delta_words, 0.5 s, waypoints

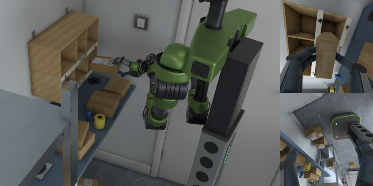R 318 1180 1723, -21 95 -25, 83 4 -55, 126, tips 0 -84 140, 12 83 142, -12 83 142. L -22 1032 1704, -95 10 31, 12 99 7, 33, tips 0 24 144, 12 -26 146, -12 -26 146. Base. Camera 1320, 6 57 82, 99 -11 0

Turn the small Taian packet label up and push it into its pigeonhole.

R right 0t500500500i500500500 L right 9 down 66 away 72 tipnear 4 cw 1 tipleft 10 close 15t500474490i500525491m500524492 B500500500
